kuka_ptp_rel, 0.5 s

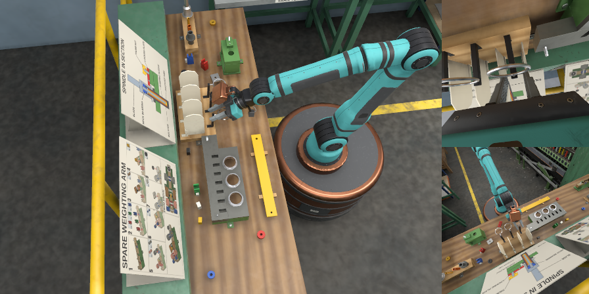R joints 25 -19 130 4 11 -4, 576 -235 938, 77 -34 -54, 40 92 0, 32. Camera 975 458 2227, -24 -38 -89, -85 53 0

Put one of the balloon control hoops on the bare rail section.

PTP_REL {A1 0.01, A2 0.15, A3 0.14, A4 0.15, A5 -0.25, A6 -0.18}
GRIP(0.0)
